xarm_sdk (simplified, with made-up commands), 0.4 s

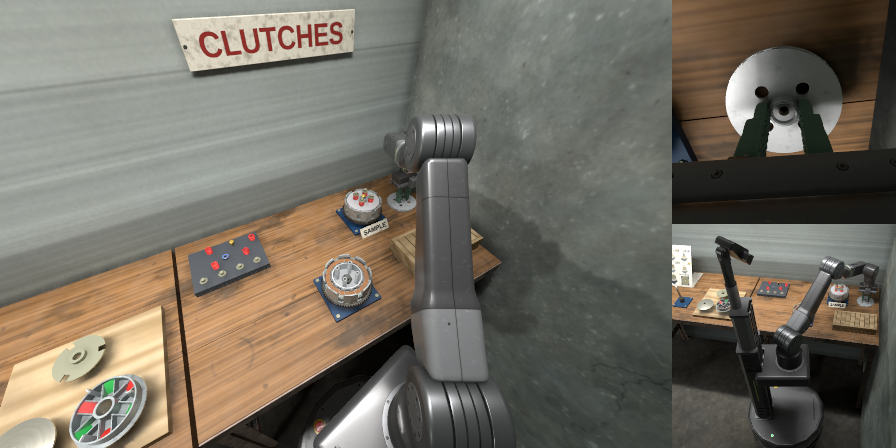R 556 471 873, 0 0 -100, 97 -23 0, 26. Base. Head 50 45. Camera -116 65 1476, 45 54 -71, 77 -64 0
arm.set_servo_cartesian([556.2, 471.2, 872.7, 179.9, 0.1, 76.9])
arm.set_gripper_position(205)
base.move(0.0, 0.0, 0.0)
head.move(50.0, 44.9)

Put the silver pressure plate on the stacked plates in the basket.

arm.set_servo_cartesian([556.5, 471.1, 881.4, 179.9, 0.1, 76.9])
arm.set_gripper_position(0)
